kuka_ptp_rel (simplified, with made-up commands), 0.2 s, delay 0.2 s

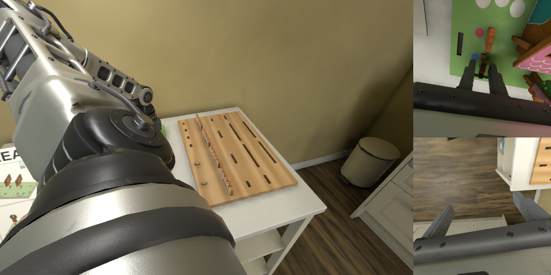R joints 115 5 -89 81 114 -97 77, 401 46 347, 0 0 -100, 0 100 0, 110. L joints 49 118 -98 94 111 -46 -44, 121 627 62, 0 0 -100, 17 99 0, 24. Torso joints 405. Base. Head 64 39. Camera 78 77 519, 34 70 -63, 90 -44 0

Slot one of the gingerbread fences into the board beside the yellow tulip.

R: PTP_REL {A1 0.00, A2 0.05, A3 0.00, A4 0.06, A5 0.00, A6 0.01, A7 0.00}
L: PTP_REL {A1 -0.29, A2 2.06, A3 2.39, A4 1.26, A5 0.03, A6 -2.28, A7 0.06}
